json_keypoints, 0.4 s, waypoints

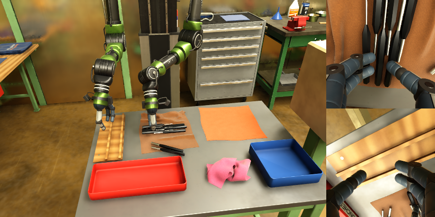R 558 -214 953, 0 1 -100, -97 23 0, 44, tips 0 -31 146, 12 30 147, -12 30 147. L 486 -20 881, 0 0 -100, 99 15 0, 17, tips 0 17 146, 12 -16 147, -12 -17 147. Base. Camera 1395 76 1560, -84 -4 -54, -3 100 -4
{"right": {"points": [557.5, -214.3, 1072.8, 588.6, -220.8, 952.8, 526.5, -206.3, 952.8], "thumb": [0.0, -30.9, 145.7], "index": [11.5, 30.1, 146.5], "middle": [-11.5, 29.7, 146.9]}, "left": {"points": [485.4, -20.2, 1001.1, 504.0, -17.7, 881.2, 467.4, -23.3, 881.1], "thumb": [0.0, 17.5, 145.5], "index": [11.5, -16.3, 146.9], "middle": [-11.5, -16.8, 147.0]}, "base": [0.0, 0.0, 0.000]}

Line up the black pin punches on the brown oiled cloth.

{"right": {"points": [557.5, -214.2, 1072.8, 588.6, -220.7, 952.8, 526.5, -206.3, 952.8], "thumb": [0.0, -30.7, 145.7], "index": [11.5, 30.2, 146.5], "middle": [-11.5, 29.4, 147.0]}, "left": {"points": [487.7, -17.4, 1010.1, 506.4, -14.8, 890.2, 469.6, -20.5, 890.1], "thumb": [0.0, 17.0, 145.7], "index": [11.5, -16.5, 146.9], "middle": [-11.5, -16.5, 147.0]}, "base": [-0.1, 0.2, 0.000]}
